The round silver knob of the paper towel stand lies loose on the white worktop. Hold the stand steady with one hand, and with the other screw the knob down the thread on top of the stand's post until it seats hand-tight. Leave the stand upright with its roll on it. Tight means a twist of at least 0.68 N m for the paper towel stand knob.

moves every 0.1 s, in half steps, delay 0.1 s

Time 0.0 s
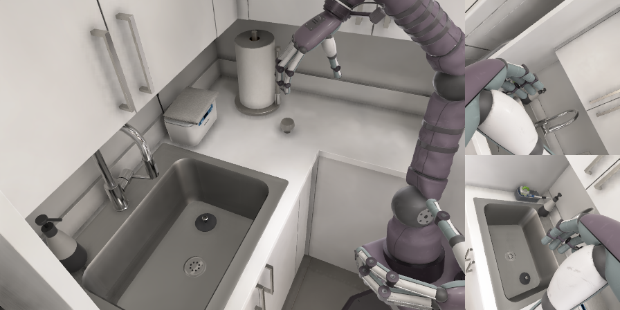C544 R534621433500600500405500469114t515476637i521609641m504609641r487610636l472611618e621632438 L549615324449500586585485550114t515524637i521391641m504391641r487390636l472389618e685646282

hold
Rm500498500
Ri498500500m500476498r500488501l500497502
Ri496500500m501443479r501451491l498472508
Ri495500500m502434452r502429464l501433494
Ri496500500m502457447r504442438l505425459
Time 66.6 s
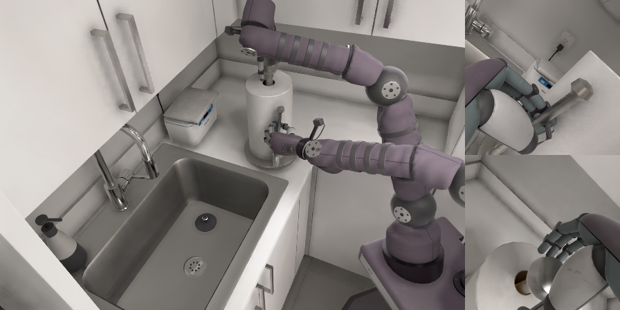C544 R510653503500600501529499596078t515495639i521589640m504589641r487589636l473591621e583635442 L518693482491523597600500509000t512463638i520458640m505457640r488445636l473448621e610650370

R524492483
R520490488500488500500 Ll501502499
R513486490500470500500
R507484495500448500500 Ll501501499
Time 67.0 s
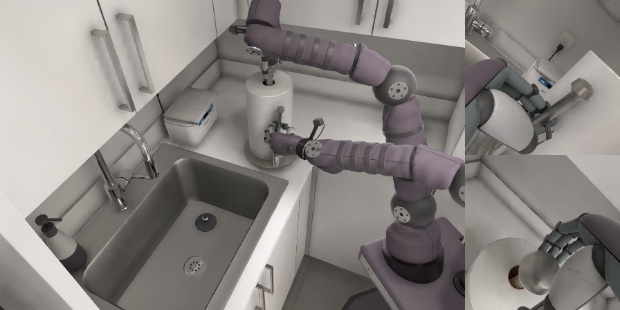C544 R513652501500600500527500596078t515495639i521588640m504589641r487589636l473592621e586633438 L518694482491523597600500509000t512463638i520458640m505457640r488445636l473448620e610650370

R504486498500428500500
R504490498500414500500
R504490498500404500500 Ll499500500
R504490498502404501500
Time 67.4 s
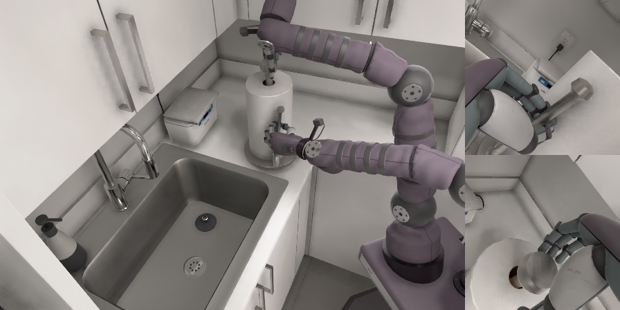C544 R513650500501600500489500599078t515495639i521588640m504589641r487589636l473592621e592630432 L518694482491523597600500509000t512463638i520458640m505457640r488445636l474448620e610651370

R504490498502406501500
R503492497502430501500 Ll501500500
R501494498502458501500
R501496498
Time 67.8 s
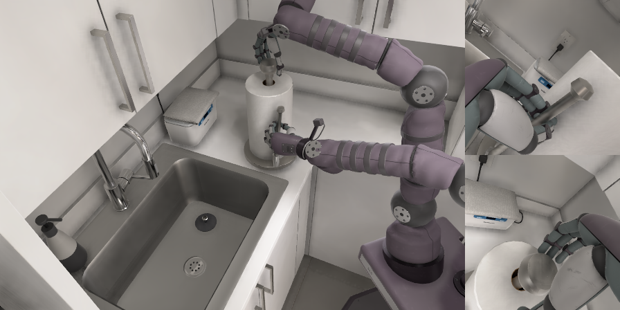C544 R514649500501600500446500584078t515495639i521588640m504589641r487589636l473592621e598628427 L518694482491523597600500509000t512463638i520458640m505457640r488445636l473447620e610651371

hold
Ll499500500
hold
Rt500504500i500496500m500496500r500496500l500497500 Lr500504498
R500498503t500506501m500498500l500496500
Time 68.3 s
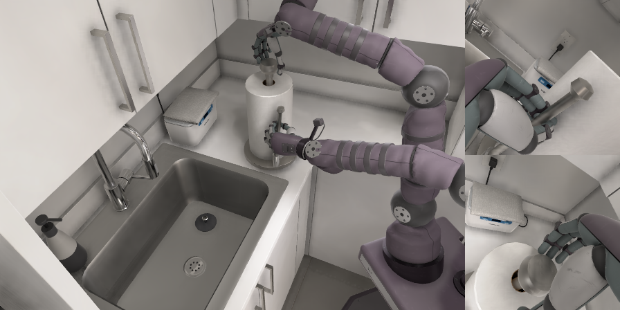C544 R513649501500600500442500581078t515495639i521588640m504589641r487589636l473592621e599628427 L518693482491523597600500509000t512463638i520458640m505457640r488445636l473447620e610651371

R500498510t500502500i500498500m500498500r500498500l500498500 Ll501501500
R498498512t500504500i500495500m500495500r500495500l500495500
Rr500495500l500495500
Rt500504500i500495500m500495500r500495500l500495500 Ll500501500
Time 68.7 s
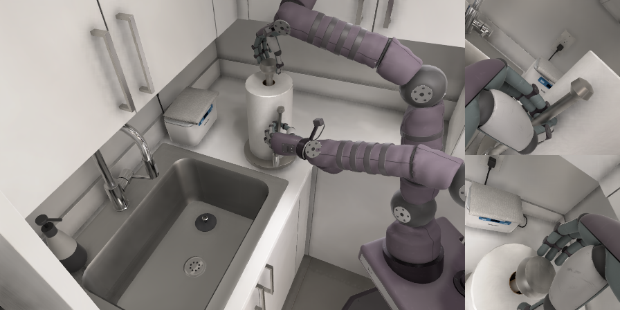C544 R513649502500600500442500581067t515501640i521582640m504583641r487583636l473586621e598628428 L518693482491523597600500509000t512463638i520458640m505457640r487445636l474447620e610651371

Rt500503500i500495500m500495500r500495500l500495500
Rt500503500i500495500m500495500r500495500l500495500
Rt500503500i500496500m500495500r500495500l500495500
Rt499503500i500501500m500495500r500495500l500495500
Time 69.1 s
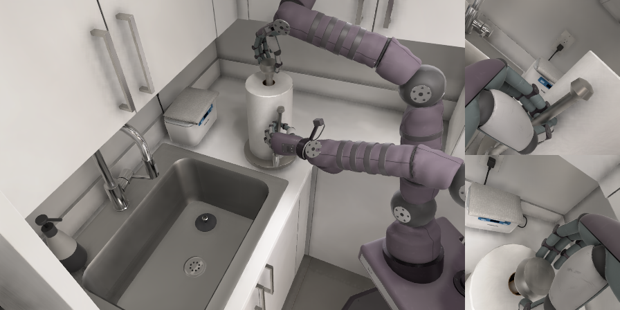C544 R513649502500600500442500581057t516505640i521577640m504577641r487577636l473579621e598628428 L518693482491523597600500509000t512463638i520458640m505457640r487445636l474447620e610651371

Rt499503500m500499500r500495500l500495500
Rt500508500i500495499m500498499
Rt501519498i500488498m500494498 Ll499501500
Rt502529495i499483497m500490497
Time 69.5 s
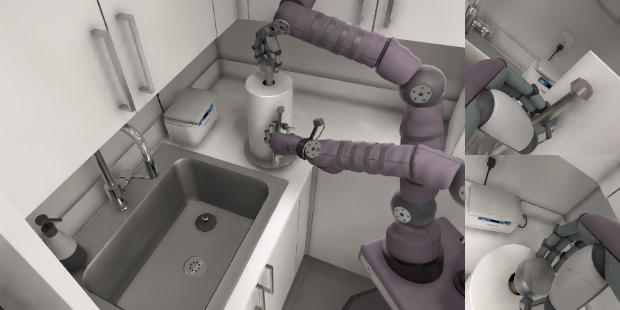C544 R513649502500600500442500581053t515508640i521576640m504576641r487571636l473574621e598628428 L518693482491523597600500509000t512463638i520458640m505457640r487445636l473447621e610651371

hold
R501500498t502530495i499482496m501488497r500498500l500497500 Ll501502499
R501502498500504500500
R501504498500512500500r500498500
R501508498500524500500 Ll500501500
R501508498500534500500
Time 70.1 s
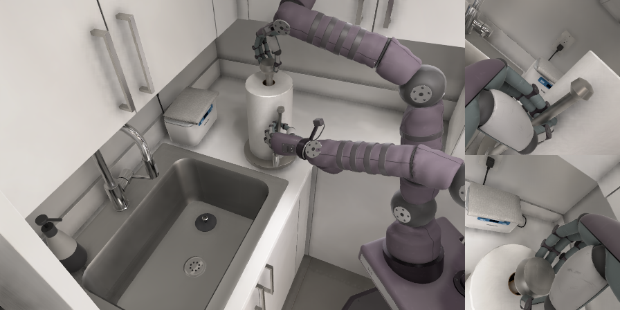C544 R513649502500600500443500583051t515509640i521576640m504575641r487569636l473571621e597628428 L518693482491523597600500509000t512463638i520458640m505457640r487446636l473447620e610651371

R503508500500544500500
R504506501500538500500
Rt509529495
Rt513529495m499487497
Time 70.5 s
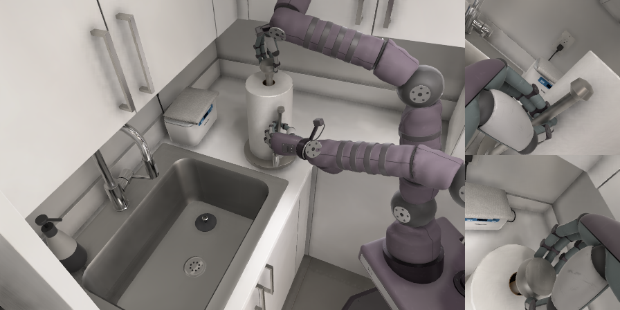C544 R512649502500600501459499591051t508510639i523575640m505576641r487569636l473571621e596628429 L518693482491523597600500509000t512463638i520458640m505457640r487446636l473447621e610651371

hold
Rt515530495
hold
Rt516530494m500488497
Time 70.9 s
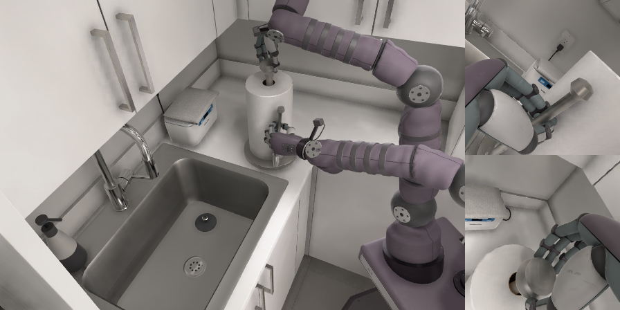C544 R513649502500600501463499593051t509510639i523575640m504576641r487569636l473571621e596628429 L518693482491523597600500509000t512463638i520458640m505457640r487446636l473447621e610651371

R504508501498512499500
R504508501498522499500
R503508500498524499500t516530494i496482496
hold
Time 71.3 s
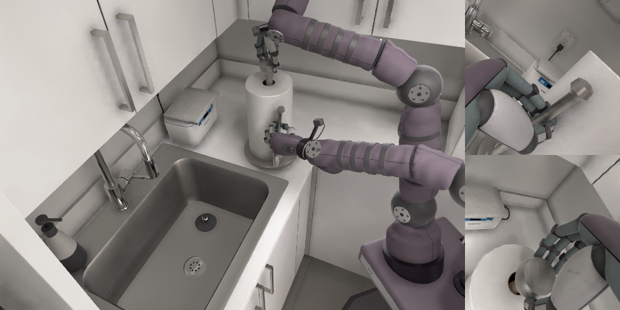C544 R513649502500600501465499594050t510510639i523575640m504575641r487569636l473571621e596628429 L518693482491523597600500509000t512463638i520458640m505457640r487445636l473447621e610651371

hold
Rt516531494m500490498
hold
R500508497
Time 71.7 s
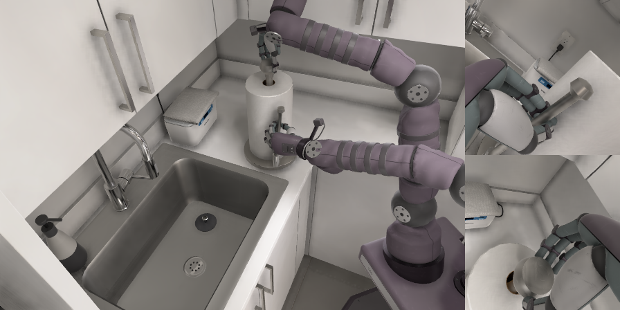C544 R513649502500600501471499596050t512509640i522575640m504574640r487569636l473571621e595629430 L518693482491523597600500509000t512463638i520458640m505457640r487445636l473447621e610651371

hold
R498510499500510500500
R498508499500518500500
R498508499500518500500
Rt516531494 Ll499502499
hold
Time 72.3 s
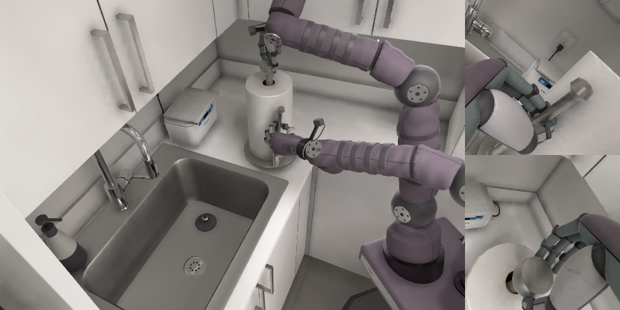C544 R514649503500600501476499597050t513509640i522575640m504573640r487569636l473571621e595629430 L519693482491523597600500509000t512463638i520458640m505457640r487445636l473447621e610651371

R497510497
R497510497497506500500t517531493m500492498 Ll501501500
hold
hold
hold
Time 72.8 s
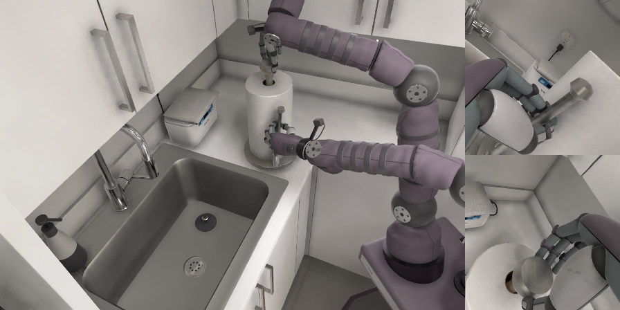C544 R514649503500600501478499597050t513509640i522575640m503573640r487569636l473571621e594629430 L519693482491523597600500509000t512463638i520458640m505457640r487445636l473447620e610651371

R497510497500514500500
R497510497500522500500
R497510497500524500500
hold
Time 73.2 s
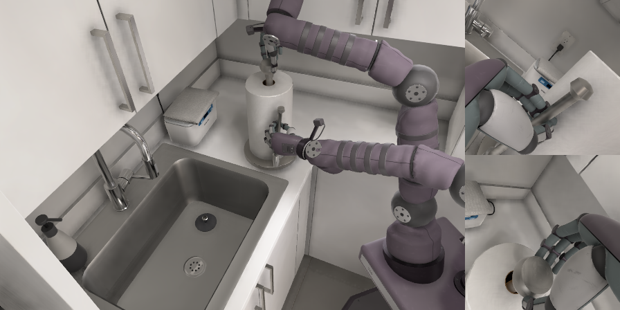C544 R514649502500600501482499598050t513510640i522575640m503573640r487569636l473571621e594629431 L519693482491523597600500509000t512463638i520458640m505457640r487445636l473447621e610651371

hold
R494510498497506500500
hold
R493510499
